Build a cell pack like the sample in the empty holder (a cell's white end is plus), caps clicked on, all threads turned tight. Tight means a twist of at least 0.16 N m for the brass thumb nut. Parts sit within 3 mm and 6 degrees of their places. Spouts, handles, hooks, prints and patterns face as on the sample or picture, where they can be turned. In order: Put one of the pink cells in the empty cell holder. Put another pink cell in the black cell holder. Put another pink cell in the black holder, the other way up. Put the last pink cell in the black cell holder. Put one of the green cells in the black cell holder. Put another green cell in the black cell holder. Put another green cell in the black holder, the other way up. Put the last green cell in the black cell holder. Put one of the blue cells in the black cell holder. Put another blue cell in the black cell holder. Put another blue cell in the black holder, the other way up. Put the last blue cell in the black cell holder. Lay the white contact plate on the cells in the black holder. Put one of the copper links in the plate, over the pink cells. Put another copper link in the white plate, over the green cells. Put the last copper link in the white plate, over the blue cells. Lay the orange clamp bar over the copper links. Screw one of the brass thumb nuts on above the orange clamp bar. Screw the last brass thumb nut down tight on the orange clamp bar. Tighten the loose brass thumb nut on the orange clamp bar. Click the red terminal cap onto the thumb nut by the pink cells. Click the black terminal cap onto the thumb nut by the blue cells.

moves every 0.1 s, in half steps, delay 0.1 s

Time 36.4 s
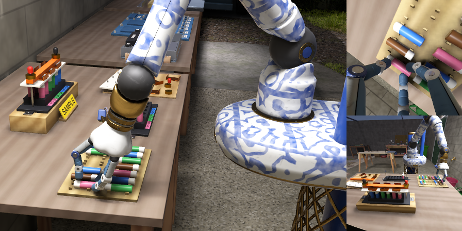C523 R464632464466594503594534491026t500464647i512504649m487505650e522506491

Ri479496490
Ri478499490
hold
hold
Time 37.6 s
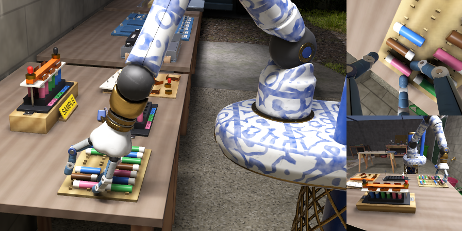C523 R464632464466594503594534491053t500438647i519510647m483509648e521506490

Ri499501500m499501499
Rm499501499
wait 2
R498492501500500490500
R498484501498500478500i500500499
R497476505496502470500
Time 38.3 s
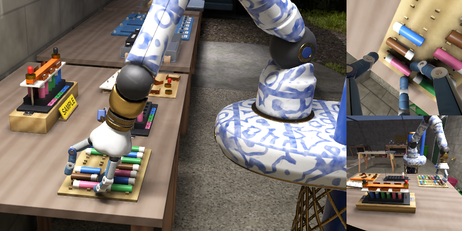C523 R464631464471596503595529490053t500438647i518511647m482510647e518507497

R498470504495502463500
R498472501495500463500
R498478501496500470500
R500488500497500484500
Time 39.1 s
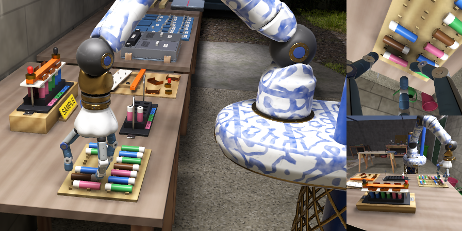C523 R464624464500600500599500490053t500438647i518511646m482510647e510512510

R493528498
R496530498
R503524497
R507514499
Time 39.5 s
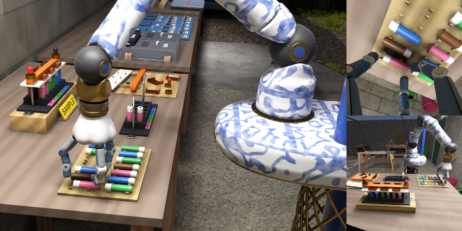C523 R464629464500600500599500490053t500438647i518511646m482510647e508516508

R510506500
R513502500
R513500500
R512498498
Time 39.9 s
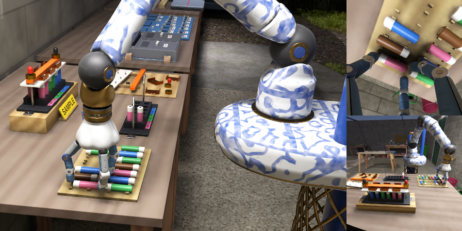C523 R466631464500600500599500490053t500438647i518511646m482510647e508515508

R507498499
R491498502502502512500
R475500505503500523500
R484504500504500530500
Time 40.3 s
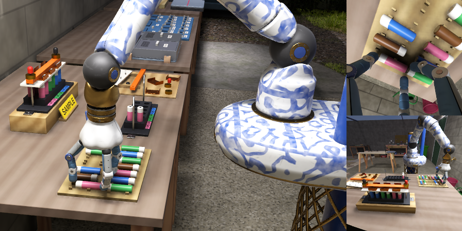C523 R465631464494600501599506489054t500438647i518511646m482510647e511513506

R499506498504500533500
R509506498502500534500
R509502498502498532500
R504500499502500519500
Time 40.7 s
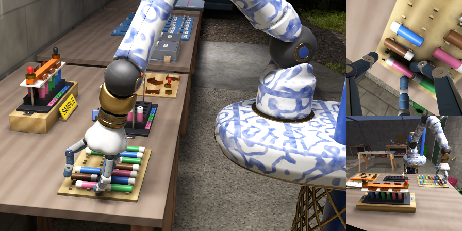C523 R464632464473596503596527489054t500438647i518511646m482510647e517508496

R500500500501500507500i500501501
Ri499501501
R497500500i499502502
R499500498i499503501
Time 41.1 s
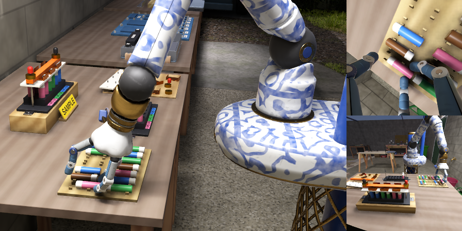C523 R464632464465594503593535490053t500438647i518510647m482510647e522506489

hold
Rt500513500i501502499m509495500
Rt500526500i496498499m509495501
Ri491495501m510495500
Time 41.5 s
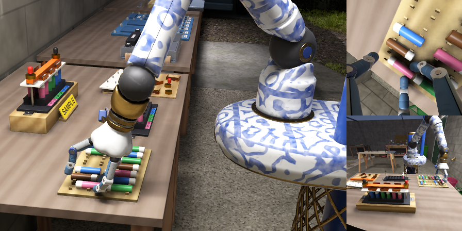C523 R464632464465594503593535490050t500441647i518511647m483509647e522506489

Ri492495501m511494498
Rm513494496
Rm514495495
Ri494498498m513496495
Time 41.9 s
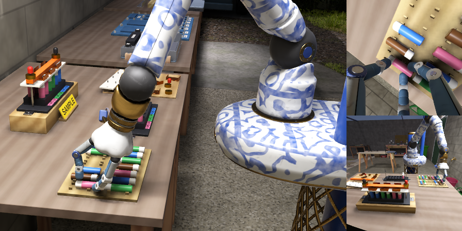C523 R464632463465594503593535490028t500464647i515507650m489505649e522506489

Ri493499498m511497496
hold
hold
Ri485494495m516495492
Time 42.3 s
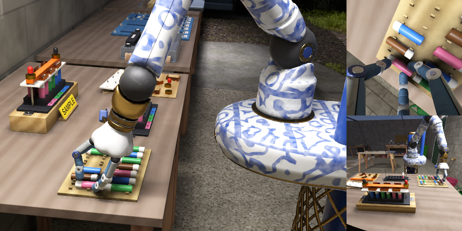C523 R464632463465594503593535490028t500464647i515507650m489505650e522506489

Ri484493494m515496492
Rm515498492
Rm516501492
Rm517503492
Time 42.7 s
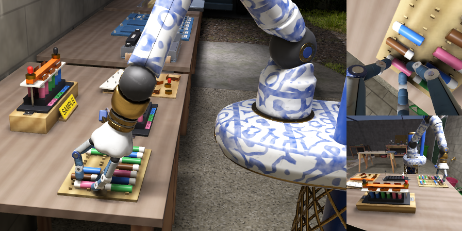C523 R464632464465594503593535490026t500464647i514505650m489503649e522506489

Rm520505491
hold
hold
hold
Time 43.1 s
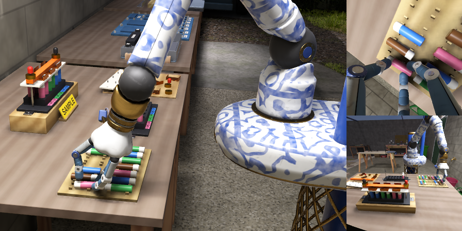C523 R464632464465594503593535490026t500464647i515505651m490505648e522506489

Rt500477500i503502500m490505500
Rt500475500i504503500m491504499
Ri505503500m491504499
Ri503502500m492504500
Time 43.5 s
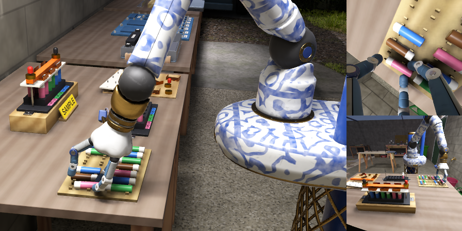C523 R464632464465594503593535490050t500441647i518508650m483508647e522506489

Ri500501499m498502501
Rt500499500i499501498m501501501
Ri499502497m503500500
hold
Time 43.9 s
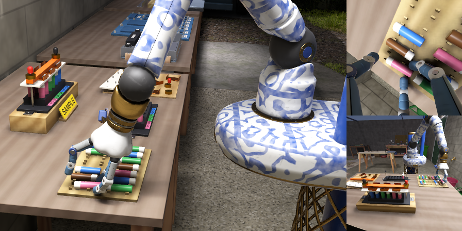C523 R464632464465594503593535490053t500439647i518509648m481511648e522506489

Rm501500499
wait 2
R500500503
R497502505
hold
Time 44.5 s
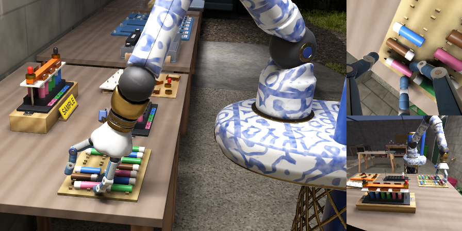C523 R464632464465594503593535490053t500439647i518510647m482510647e522506489

hold
hold
Rt500513500i492496500m508495500
Rt500526500i491495500m509495501
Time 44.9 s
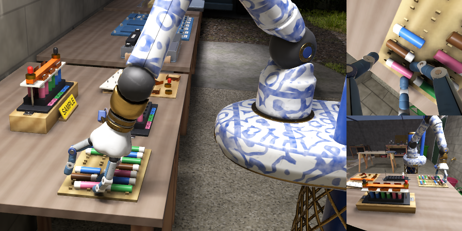C523 R463632465465594503593535490052t500439647i518510647m482510647e522507490

Ri490495499m509495500
Ri489494498m510495500
Ri487495497m512495498
Ri485495495m513496497
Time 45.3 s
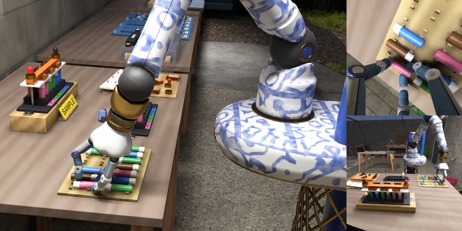C523 R463632464465594503593535490027t500464647i512504649m485506651e522506490

Ri486497495m514497495
Ri487498495
hold
hold
R497494500
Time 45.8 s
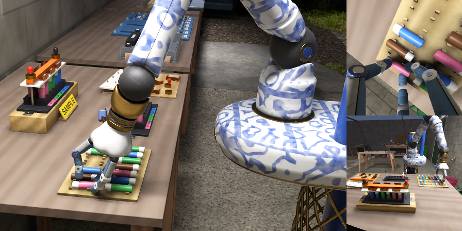C523 R464632464465594503593535490026t500465647i511503649m485505651e522506490

R498482501
R499466511500506497500
R500454526501514492500
R503448552496526483500
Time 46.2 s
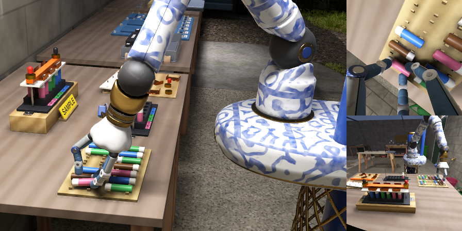C523 R463628465466594504593534488026t500465647i511504650m485505651e523504493

R505448576493538472500
R509448593488546466500
R510450605485552463500
R511452609481554464500
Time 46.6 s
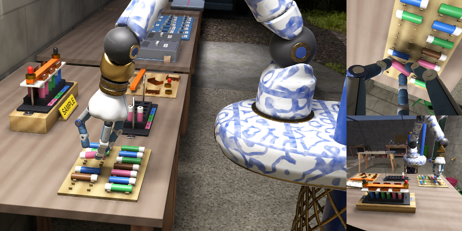C523 R465617480484599506592517463026t500465647i511504650m485505651e523500510

R510452611477554465500e511494584
R510452611474554467500
R513454611470554470500
R514454612469554474500
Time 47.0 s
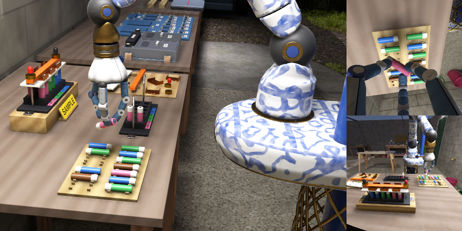C523 R468605505511599487567483428026t500465647i511503650m485505651e527498533

R514454612465554477500
R514458612464554481500
R515464614463554483500
R518478614461554487500
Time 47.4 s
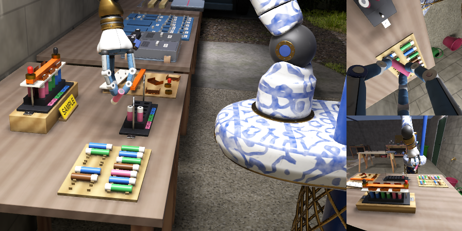C523 R471595528514589457530455416026t500465647i511503650m485505651e533500549

R518496611460554492500
R519524606461552496500
R518548596463550499500
R518564576467546504500
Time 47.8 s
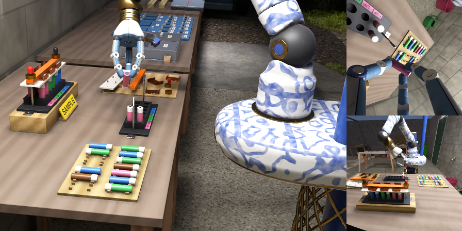C523 R474596551496572431496430428026t500465647i511503650m485505651e539508568

R513570554471540506500
R506566526483526504500
R503562507491514502500e498540530
R502548499497506503500e491528515
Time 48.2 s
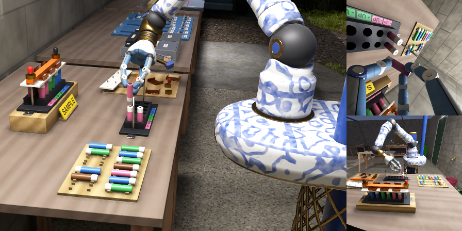C523 R476608560477558422483419444026t500465647i511503650m485505651e542518579

R500536497e492520509
R500518497
R500504500502500499500
R500498500
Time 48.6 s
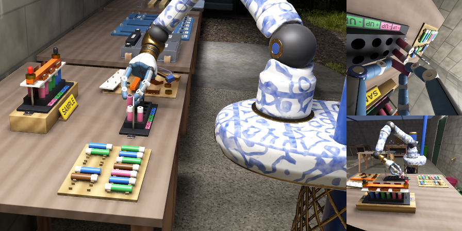C523 R476616560474556422482417446026t500465647i511503650m485505651e540522581

hold
hold
hold
R506502501497500493500
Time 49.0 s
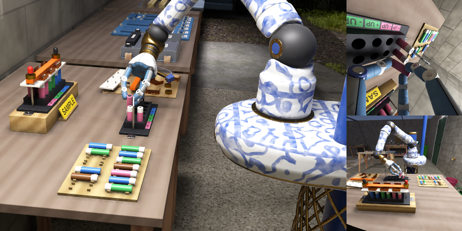C523 R475616560474557422482418446026t500465647i511503650m485505651e540522581

R511504504496500485500
R510506502497500487500
R506506501497500493500
R499506498
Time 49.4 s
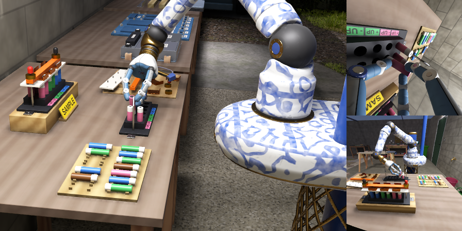C523 R477617560479557420475418448026t500465647i511503650m485505651e539524581

R495506497
R492506493
R494506492
R497506497
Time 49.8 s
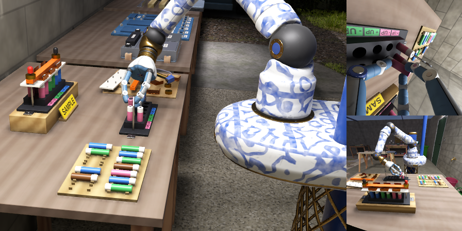C523 R476619559479556420475418449026t500465647i511503650m485505651e537525581

R501504502
R501502502
hold
R500500500
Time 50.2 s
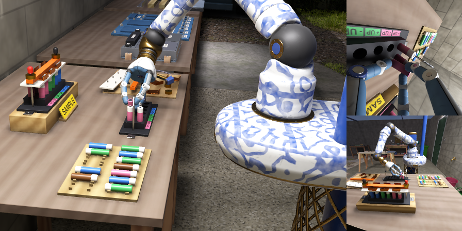C523 R476619559479556420475418449026t500465647i511503650m485505651e537525581

hold
R501500502503500497500
R502498506516498495500
R505496509526498491500
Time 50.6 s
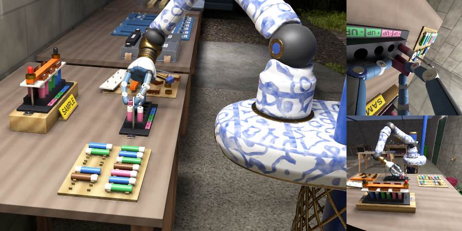C523 R476620560480560423474421445026t500465647i511503650m485505651e537523580

R505498509532496489500
R502498509535496489500
R498500504537496488500
R499502498537496488500
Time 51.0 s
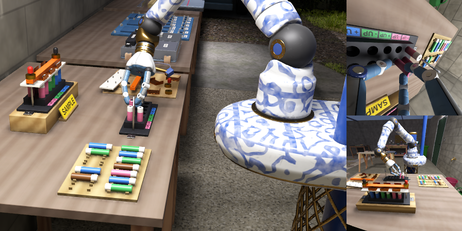C523 R477620562488579440470439427022t500465647i508503648m488506650e534514570

R498500494534496488500
R498500494532496489500
R499500496521498494500
hold
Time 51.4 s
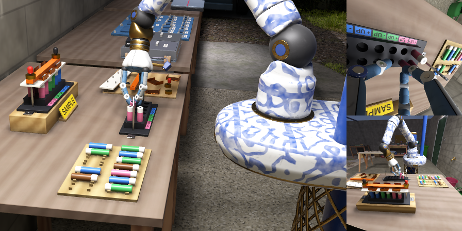C523 R477621562495591458468459415016t500465647i504501647m492504649e531507560

R499500498502500499500
R499500498
hold
Rt500494500i500502500m502501499
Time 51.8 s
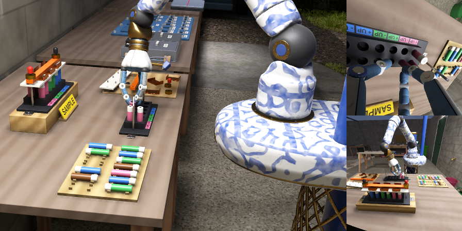C523 R477621562495591459467459415016t500465647i504501646m492504649e531507560

Rt500474500i508506500m491505500
Ri508506500
Ri508506500m491505499
Ri508506499m495503498
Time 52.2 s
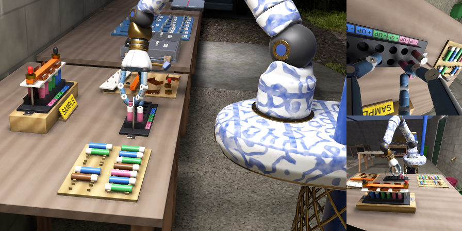C523 R477621561495591459467459415044t500440647i511506646m484509648e531507560

Ri509505500
Ri506503501
hold
hold
